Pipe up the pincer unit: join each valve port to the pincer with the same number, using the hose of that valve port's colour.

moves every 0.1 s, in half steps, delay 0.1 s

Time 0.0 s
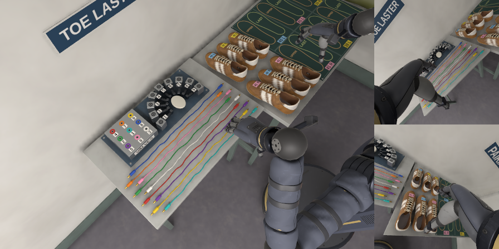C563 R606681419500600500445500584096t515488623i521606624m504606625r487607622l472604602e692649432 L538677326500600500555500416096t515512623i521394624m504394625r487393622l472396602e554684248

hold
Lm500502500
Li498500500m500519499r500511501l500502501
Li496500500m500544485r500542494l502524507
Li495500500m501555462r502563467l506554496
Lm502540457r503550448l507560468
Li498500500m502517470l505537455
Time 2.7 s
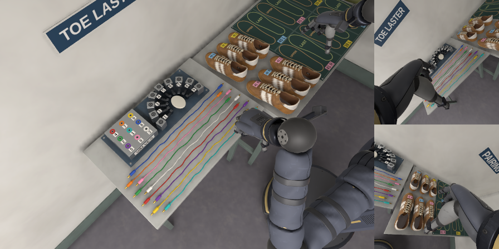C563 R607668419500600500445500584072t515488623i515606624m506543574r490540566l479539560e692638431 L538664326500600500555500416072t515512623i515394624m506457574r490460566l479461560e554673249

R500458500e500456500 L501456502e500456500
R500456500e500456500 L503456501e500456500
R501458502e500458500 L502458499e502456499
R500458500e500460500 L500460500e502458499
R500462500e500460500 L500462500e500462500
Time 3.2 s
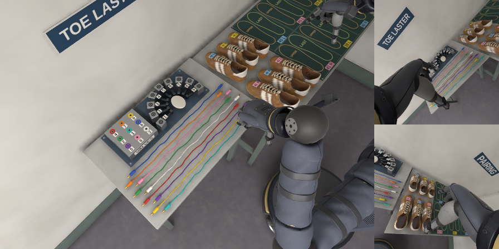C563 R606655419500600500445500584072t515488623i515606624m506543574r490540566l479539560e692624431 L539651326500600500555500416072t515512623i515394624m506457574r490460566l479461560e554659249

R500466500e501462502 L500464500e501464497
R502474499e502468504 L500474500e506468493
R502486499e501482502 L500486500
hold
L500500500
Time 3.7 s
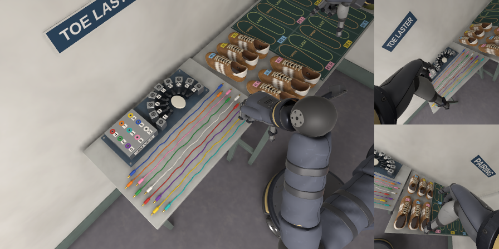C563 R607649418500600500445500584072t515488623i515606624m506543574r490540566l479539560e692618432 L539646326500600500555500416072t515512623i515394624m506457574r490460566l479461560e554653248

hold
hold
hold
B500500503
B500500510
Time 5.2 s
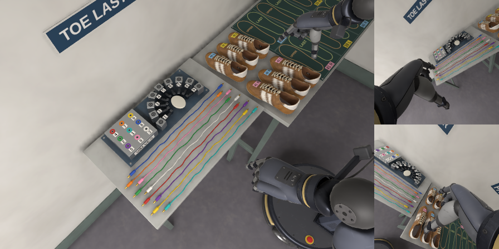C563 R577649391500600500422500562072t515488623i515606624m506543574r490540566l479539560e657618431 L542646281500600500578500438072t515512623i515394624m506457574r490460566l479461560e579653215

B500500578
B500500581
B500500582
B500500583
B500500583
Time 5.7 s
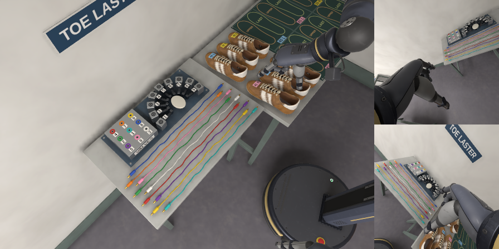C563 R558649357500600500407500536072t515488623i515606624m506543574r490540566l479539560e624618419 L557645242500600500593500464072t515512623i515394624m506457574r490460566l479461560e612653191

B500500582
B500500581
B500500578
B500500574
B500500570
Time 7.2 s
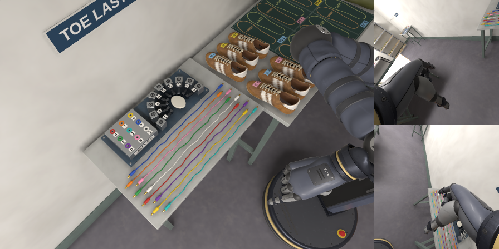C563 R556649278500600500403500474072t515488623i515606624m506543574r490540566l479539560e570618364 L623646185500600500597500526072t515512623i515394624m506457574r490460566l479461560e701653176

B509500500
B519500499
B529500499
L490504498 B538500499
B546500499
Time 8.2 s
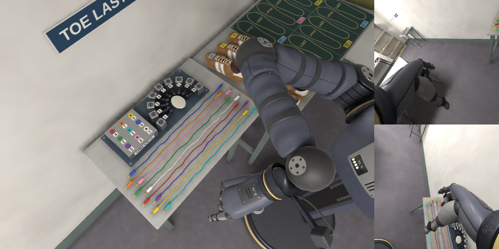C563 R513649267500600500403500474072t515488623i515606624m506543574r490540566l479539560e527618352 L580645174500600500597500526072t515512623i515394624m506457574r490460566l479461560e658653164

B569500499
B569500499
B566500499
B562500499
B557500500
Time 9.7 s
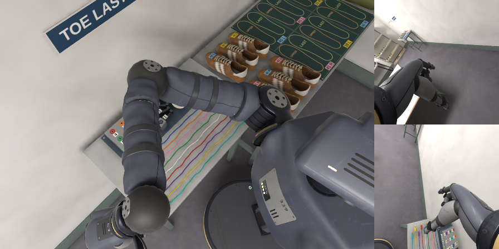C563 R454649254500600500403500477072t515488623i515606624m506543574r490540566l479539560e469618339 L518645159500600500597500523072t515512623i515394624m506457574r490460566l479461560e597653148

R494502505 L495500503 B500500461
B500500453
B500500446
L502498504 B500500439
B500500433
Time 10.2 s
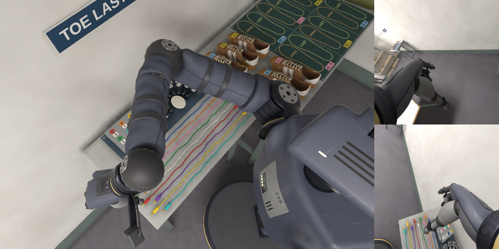C563 R450649276500600500400500493072t515488623i515606624m506543574r490540566l479539560e479618355 L497646171500600500600500507072t515512623i515394624m506457574r490460566l479461560e576653147

B500500428
R499500503 B500500425
L499500503 B500500422
B500500419
B500500418
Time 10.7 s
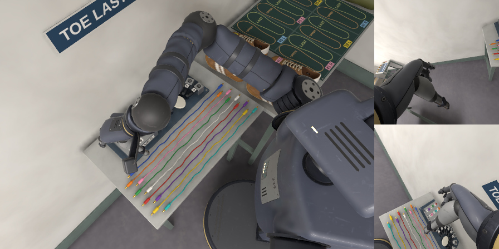C563 R452649312500600500402500521072t515488623i515606624m506543574r490540566l479539560e501618379 L468646198500600500598500479072t515512623i515394624m506457574r490460566l479461560e538653152

B500500418
B500500420
B500500423
B500500426
B500500430
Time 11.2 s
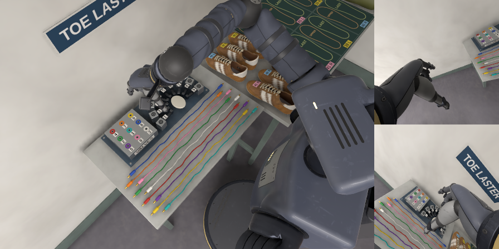C563 R467649351500600500415500552072t515488623i515606624m506543574r490540566l479539560e539618399 L445646238500600500585500448072t515512623i515394624m506457574r490460566l479461560e493653174

B500500436
B500500443
L501500497 B500500450
B500500458
B500500466
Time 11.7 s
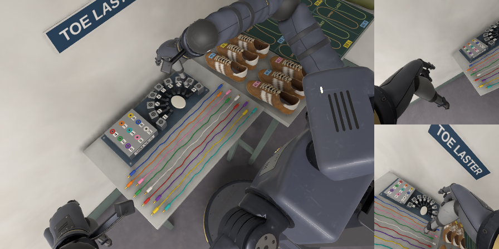C563 R481649371500600500426500567072t515488623i515606624m506543574r490540566l479539560e559618404 L439646264500600500574500433072t515512623i515394624m506457574r490460566l479461560e475653191

R498500496 B500500475
B500500484
L500500496 B500500493
hold
hold
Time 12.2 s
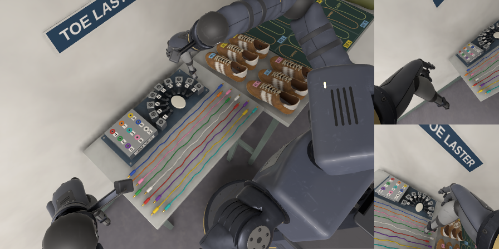C563 R487649377500600500431500572072t515488623i515606624m506543574r490540566l479539560e569618405 L437646273500600500569500428072t515512623i515394624m506457574r490460566l479461560e467653200

hold
hold
hold
hold
L500504500500498500500
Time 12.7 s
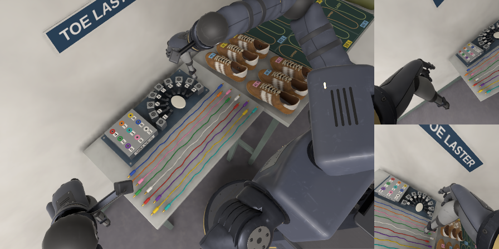C563 R487649377500600500431500572072t515488623i515606624m506543574r490540566l479539560e569618405 L437646273500600500569500428072t515512623i515394624m506457574r490460566l479461560e467653200

L500510500499492498500
L498516501500486496500
L498524501500482496500
L496532502499478494500
L496540502501472493500e505516497
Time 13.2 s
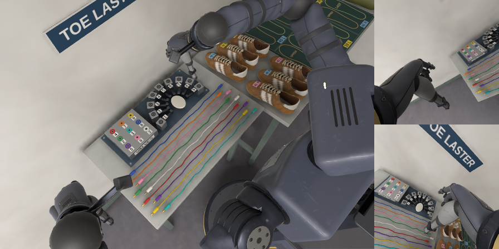C563 R487649377500600500431500572072t515488623i515606624m506543574r490540566l479539560e569618405 L437650273503600500577498436072t515512623i515394624m506457574r490460566l479461560e468654199

L496546500501466493500e504524498
L492552497502464495500e507528497
L489560496500464496500e509528496
L485566492497466499500e513530494
L482570484495468503500e514540496
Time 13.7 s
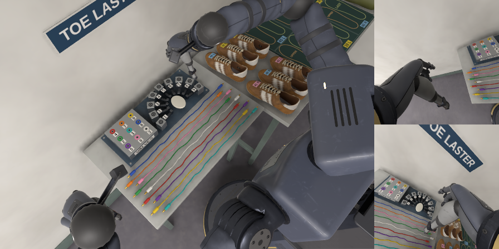C563 R487649377500600500431500572072t515488623i515606624m506543574r490540566l479539560e569618405 L435664273508600503593493463072t515512623i515394624m506457574r490460566l479461560e470660198

L479576479493472503500e518548496
L477582473487480506500e520554500
L474588468481486507500e521558503
L478594466477492507500e527566505
L484598470474498506500e529570511
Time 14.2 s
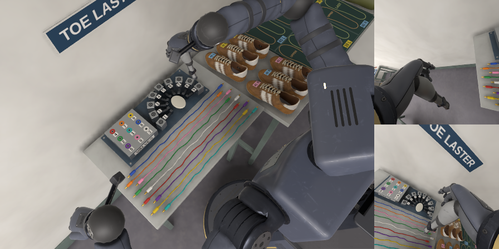C563 R487649377500600500431500572072t515488623i515606624m506543574r490540566l479539560e569618405 L428687265504600492599495484072t515512623i515394624m506457574r490460566l479461560e475673198

L493600475471502505500e530574517
L500598485469506504500e528574522
L508594498469510504500e529574529
L516588510469514505500e529572535
L524580522469518505500e529570539
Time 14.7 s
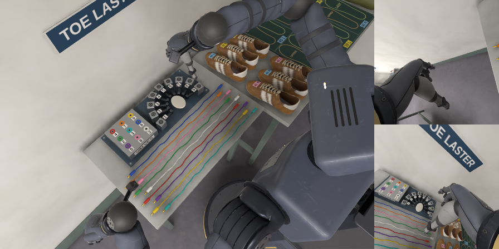C563 R487649377500600500431500572072t515488623i515606624m506543574r490540566l479539560e569618405 L428713260500594465598493480072t515512623i515394624m506457574r490460566l479461560e483693203

L529570535471520505500e527566545
L535558546474522506500e527562549
L537548556475524507500e527558554
L540536561477524508500e525554554
L541524565481524511500e524548555
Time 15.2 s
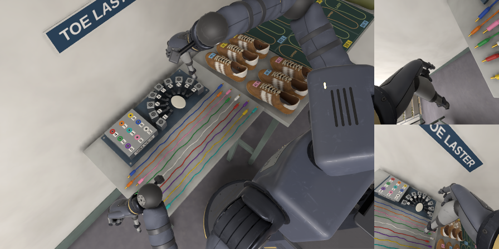C563 R487649377500600500431500572072t515488623i515606624m506543574r490540566l479539560e569618405 L436729271485581444592491463072t515512623i515394624m506457574r490460566l479461560e490710216

L542514566484524512500e523542553
L542504566485522511500e521536554
L541498565488520512500e520530552
L540492561491520513500e518526549
L535486556493518512500e516522543
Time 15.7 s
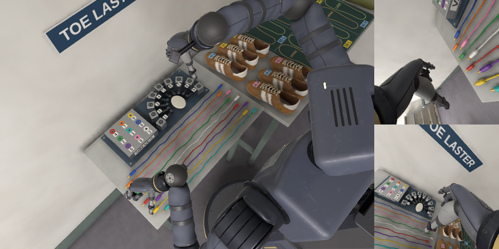C563 R487649377500600500431500572072t515488623i515606624m506543574r490540566l479539560e569618405 L446731289464570438584495445072t515512623i515394624m506457574r490460566l479461560e496721230

L534484550493514510500e512518541
L530484541495512509500e510512535
L525486535497510508500e510510526
L519488526497508508500e507508521
L513490518498506505500e505506515
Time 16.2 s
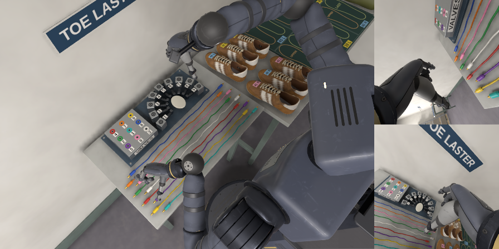C563 R487649377500600500431500572072t515488623i515606624m506543574r490540566l479539560e569618405 L454726301450563440577499436072t515512623i515394624m506457574r490460566l479461560e499726241

L507494510
L504498503
hold
hold
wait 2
R501502497497500499500
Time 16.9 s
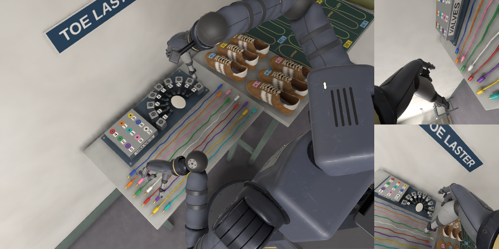C563 R487649377500600500431500572072t515488623i515606624m506543574r490540566l479539560e569618405 L455725303448562441575500434072t515512623i515394624m506457574r490460566l479461560e500727243

R498508492496498500500
R498514486491494500500
R499520478486492498500
R499524474483492497500
R499526470479490499500e491534509
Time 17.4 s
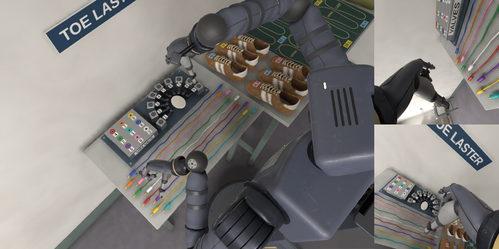C563 R487653373501600492428507569072t515488623i515606624m506543574r490540566l479539560e569620406 L455725303448562441575500434072t515512623i515394624m506457574r490460566l479461560e500727243

R500530462475488498500e492542511
R501532455471488496500e492546511
R503532450468486497500e492554511
R503530446463484497500 L500498500
R506528442459486497500
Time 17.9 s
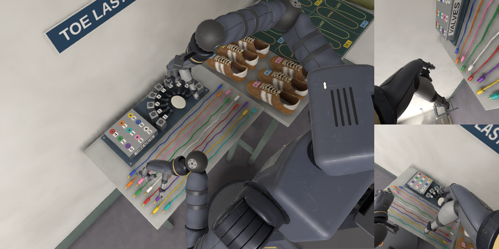C563 R487661360506594467421525556072t515488623i515606624m506543574r490540566l479539560e566632409 L455725303448562441575500434072t515512623i515394624m506457574r490460566l479461560e500727243

R509522438455486499500e494570507
R513516439451486499500e499582507
R516510440446486499500
R517502441445488499500
R518494445443490500500e510586498
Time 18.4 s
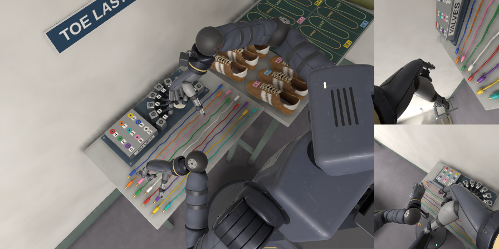C563 R491664342514570430416546528072t515488623i515606624m506543574r490540566l479539560e566651410 L455725303448562441575500434072t515512623i515394624m506457574r490460566l479461560e500727243

R522486452438490500500e514594493
R522476461435494502500e518598487
R515466471430500502500e522598481
R500452476420510500500e523598474
R481438482416522495500e521586470
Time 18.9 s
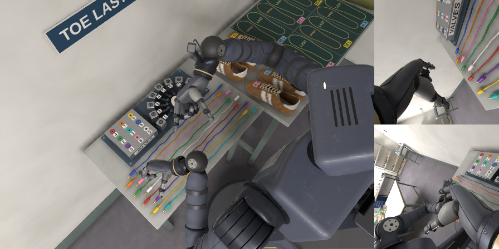C563 R495656330517518403414551494072t515488623i515606624m506543574r490540566l479539560e570675408 L455725303448562441575500434072t515512623i515394624m506457574r490460566l479461560e500727243

R465432496415528489500e515568471
R460432508418530485500e512554474
R457436522420528484500e510548473
R462442537417526483500e510544473
R467450553415524483500e511544473
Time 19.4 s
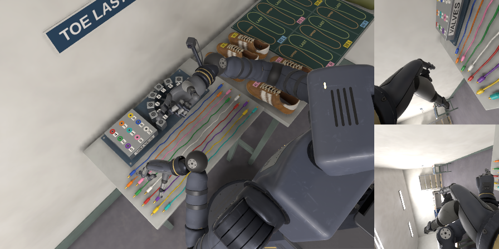C563 R485635333490444418416549476072t515488623i515606624m506543574r490540566l479539560e574693401 L455725303448562441575500434072t515512623i515394624m506457574r490460566l479461560e500727243

R472460568413522483500e511544471
R477472579412520486500e512542470
R483488587411518489500
R491504595411516489500
R500518599410516491500e516538468
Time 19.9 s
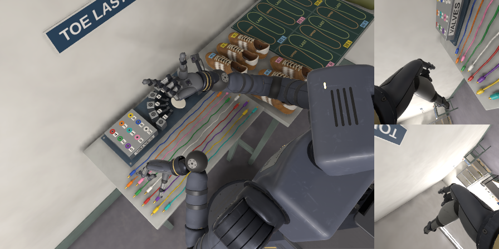C563 R478626356470406487416533457072t515488623i515606624m506543574r490540566l479539560e577704393 L455725303448562441575500434072t515512623i515394624m506457574r490460566l479461560e500727243

R508534602412516495500e515540462
R513550600413516499500e515538462
R522562594415516502500e516532464
R529576586416518504500e516532464
R536584576418520505500e515530462
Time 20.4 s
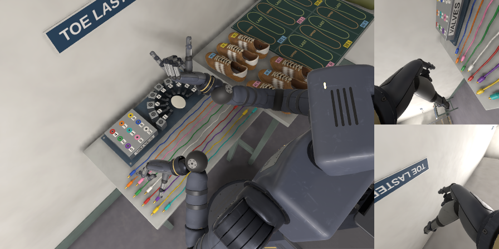C563 R481640386471428563410498456072t515488623i515606624m506543574r490540566l479539560e582714384 L455725303448562441575500434072t515512623i515394624m506457574r490460566l479461560e500727243

R542592566422522508500e514528463
R547598558426524508500e516526464
R553604548431526508500e518526463
R560608538435530506500e520524462
R565610529440532504500e520522462
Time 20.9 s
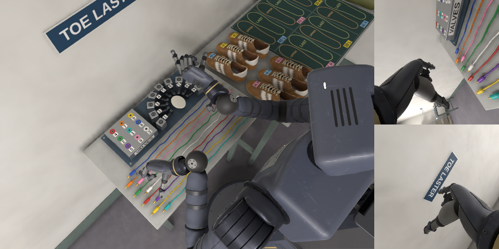C563 R495669403492486599405471488072t515488623i515606624m506543574r490540566l479539560e587721375 L455725303448562441575500434072t515512623i515394624m506457574r490460566l479461560e500727243

R567610520444532502500e522522461
R569606510449534500500e522520461
R572600502453534498500e521516464
R570594494456532496500e521516466
R567584488462530494500e520514467
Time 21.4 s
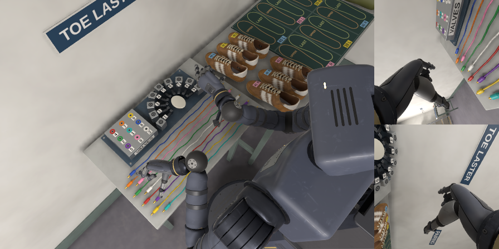C563 R515700406522534591408475531072t515488623i515606624m506543574r490540566l479539560e594727365 L455725303448562441575500434072t515512623i515394624m506457574r490460566l479461560e500727243

R563574484466528494500e519510469
R559564479471526496500e516508473
R552554478474524497500e513508476
R545546479478522495500e510506480
R538536482482518495500e509504482
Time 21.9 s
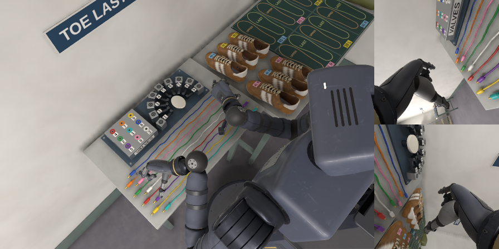C563 R533720400545557569420493559072t515488623i515606624m506543574r490540566l479539560e601730356 L455725303448562441575500434072t515512623i515394624m506457574r490460566l479461560e500727243

R530528484485514496500e507504486
R523520487489510496500e505502491
R515512491495508498500
R507506497497504499500
R502502499
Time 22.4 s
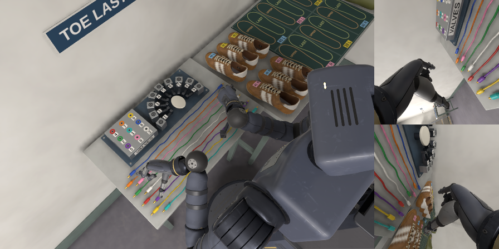C563 R539725397552561559425499566072t515488623i515606624m506543574r490540566l479539560e602730354 L455725303448562441575500434072t515512623i515394624m506457574r490460566l479461560e500727243

hold
hold
R500534500t500506502i500494502 L500536500t500494502i500506502e535506486
R500570500t500512501i500489501 L500572500t500488501i500511501e552508474
R502586499t500511501i500488501 L503586501501502502500i500512501
R502584499t500511500i500489500 L501582502501502502500t500489500i500511500
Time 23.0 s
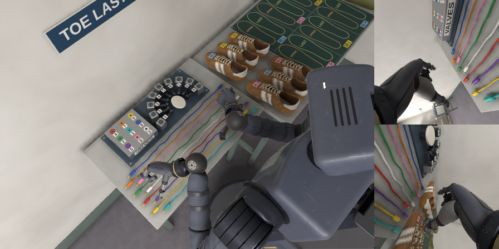C563 R539733397552561559425500566063t515494625i515599626m506543574r490540566l479539560e606731352 L455733303449562440575499434062t515506625i515401626m506457574r490460566l479461560e506728241

R500584500t500510500i500488500 L500584500t500489500i500512500
R500578500t500512500i500488500 L500580500t500488500i500512500
R500548500t500511500i500489500 L500550500t500488500i500511500
R500516500t500510500i500488500 Lt500490500i500512500
Rt500510500i500488500 Lt500490500i500512500
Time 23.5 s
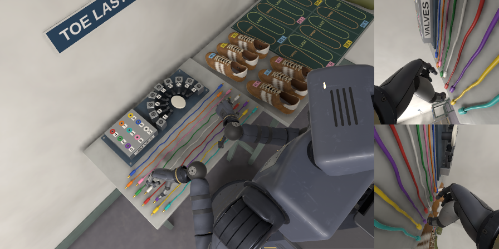C563 R539752397552561559425500566035t515511625i515580626m506543574r490540566l479539560e611731349 L455753303448561441575500434035t515488625i515420626m506457574r490460566l479461560e510727236

Rt500509500i500488500 Lt500491500i500512500
R500500500t500509500i500489500 Lt500491500i500511500
Rt500510500i500494500 Lt500490500i500506500
Rt500503499i500497499 Lt500498499i500504499
Rt501514496i502484495m500500498r500500498l500500499 Lt501485496i502516495m500500498r500500498l500500498e467492496
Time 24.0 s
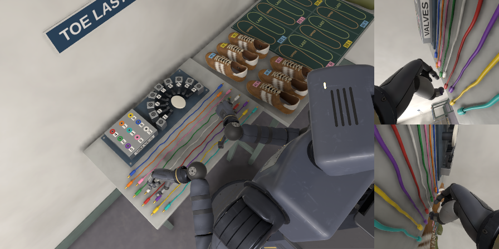C563 R539753397552561559425500566013t515526625i516563626m506543574r490540566l479539560e611731349 L455753303448562441575500434012t515474625i516437626m506457574r490460566l479461560e510727236

Rt500505500i500498500m500501500r499500500l501500500 Lt500496500i500501500m500499500r499500500l501500500e426480493
Rt499501501m500500501r500500501 Lt499499501m500500501r500500501e408472497
Rt499497501i499506502r500500501 Lt499502501i499497501m500500501r500500501l500500501e410468502
Rt499499501i499503501 L500500500t500501501i500498501e416466508
Rt500501500 Le418464514
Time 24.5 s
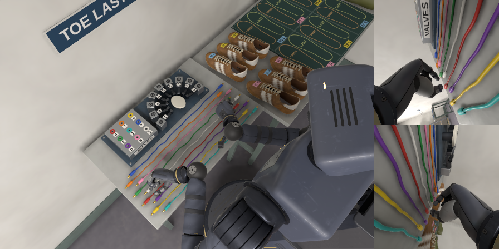C563 R539753397552561559425500566005t515532624i516559625m506544575r490540566l479539560e612731349 L455753303447561441575501434004t515468624i516441625m506456574r490460566l479461560e493722235

Ri500501500 Le424462518
Lt500499500e431460521
Le437460525
Le440460528
Le444458531
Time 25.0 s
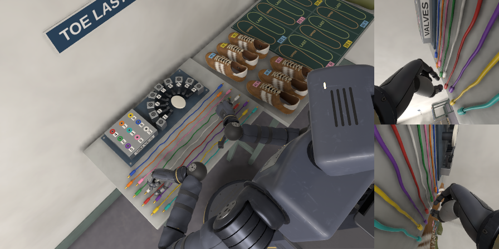C563 R539753397552561559425500566004t515533624i516560625m506543575r490540566l479539560e611731349 L455753303447561441575501433004t515467625i516440626m506456574r490460566l478461560e473712240

Le449458533
Le461466529
hold
hold
hold
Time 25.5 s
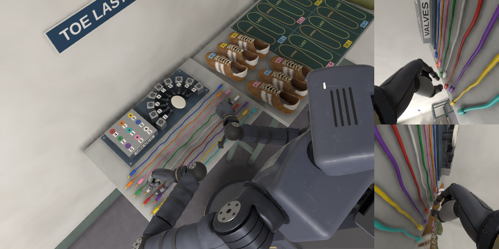C563 R539753397552561559425500566004t515533624i516560625m506543575r490540566l479539560e611731349 L455753303447561441575500434004t515467625i516440626m506456574r490460566l478461560e462703246

Re501496511
R499500498e500492542 L500500500
R500500500e500484575
Re495478588
Re490472588
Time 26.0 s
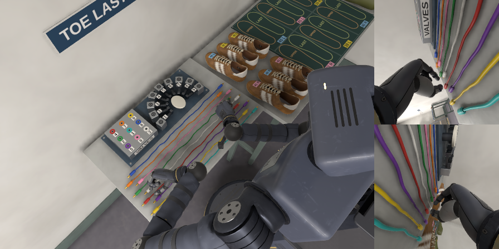C563 R539752396552561560425500566004t515533624i516560625m506543575r490540566l479539560e611728363 L455753303448562441575500434004t515467625i516440626m506456574r490460566l478461560e462703246

R500500500e484468585
Re480464580
Re477462573
Re474460567
Re472458562
